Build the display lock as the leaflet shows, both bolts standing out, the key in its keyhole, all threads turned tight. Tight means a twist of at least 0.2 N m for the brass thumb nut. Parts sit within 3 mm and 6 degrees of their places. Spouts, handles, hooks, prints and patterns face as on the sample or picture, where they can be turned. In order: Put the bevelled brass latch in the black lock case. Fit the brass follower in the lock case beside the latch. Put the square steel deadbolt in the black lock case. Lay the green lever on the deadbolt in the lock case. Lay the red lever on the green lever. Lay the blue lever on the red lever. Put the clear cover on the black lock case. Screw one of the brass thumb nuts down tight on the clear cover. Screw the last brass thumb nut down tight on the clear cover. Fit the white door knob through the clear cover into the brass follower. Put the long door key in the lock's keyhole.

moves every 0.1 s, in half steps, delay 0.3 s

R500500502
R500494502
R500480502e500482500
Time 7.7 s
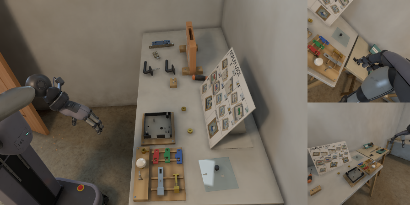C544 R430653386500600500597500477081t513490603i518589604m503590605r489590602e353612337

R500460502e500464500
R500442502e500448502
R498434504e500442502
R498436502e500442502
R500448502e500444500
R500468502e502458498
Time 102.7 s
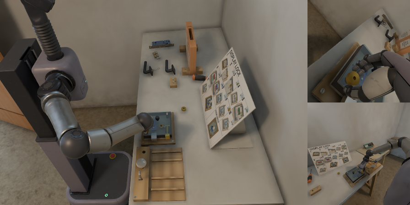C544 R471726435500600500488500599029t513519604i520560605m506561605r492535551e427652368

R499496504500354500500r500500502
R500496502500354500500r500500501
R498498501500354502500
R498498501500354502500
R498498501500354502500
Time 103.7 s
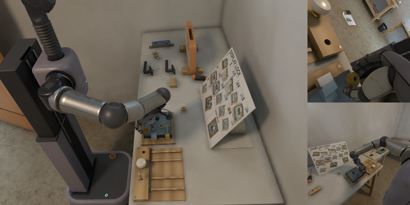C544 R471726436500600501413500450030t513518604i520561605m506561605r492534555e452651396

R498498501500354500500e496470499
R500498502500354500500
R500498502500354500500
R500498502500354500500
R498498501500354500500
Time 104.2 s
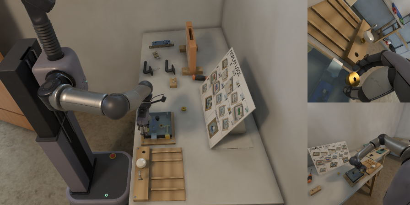C544 R471726436500600500495500400030t513518604i520561605m506561605r492534555e453645398

R497498503500354500500
R497498503498354500500e442464426
R497498503498354500500
R500498502500354498500
R500498502500354498500
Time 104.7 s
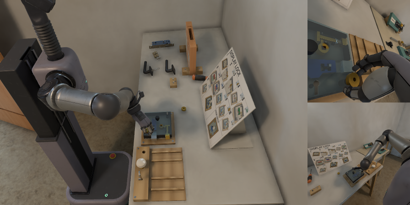C544 R471726436499600500581501442030t513518604i520561605m506561605r492534555e446637389

R497498503500360498500
R497496503500398498500
R497496503500440500500
R498498501500476500500
Rt500503500i500496500m500495500
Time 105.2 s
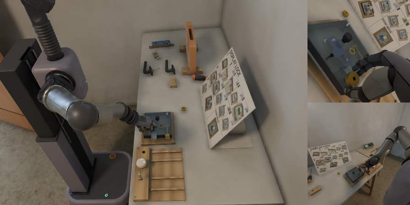C544 R471726436500600500595500531030t513518604i520561605m506561605r492534555e432630376

Rt500509500i500495500
Rt500504500i500495500m500494500
Rt500503500i500495500m500494500
Rt500502500i499498500m500497499
Rt501511497i499495498m499495497r500500498
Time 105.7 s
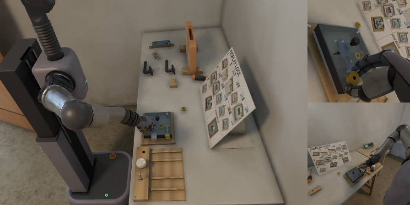C544 R471726436500600500591500541022t513522604i520557606m506556606r492534555e430629376

Rt502519494i498492497m499492496
Rt502521493i499491497m499491496r500500497
R500498502500502500500i499489497m500490496
R501498502500516500500r500500498e503512497
R501500502500538500500r500500498
R501500502500574500500r500500498
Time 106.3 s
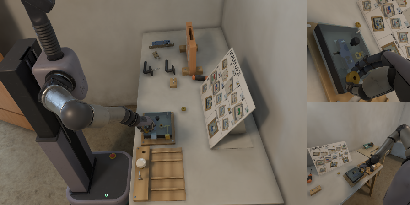C544 R471726436500600500591500541018t513525604i521555605m505554605r492534552e430629376

R501500502500608500500
R501500502500632500500t502520493r500501498
R501500502498644500500
R500500502498646500500e579542581
R500500502498648500500i498492498m500492497r500501498
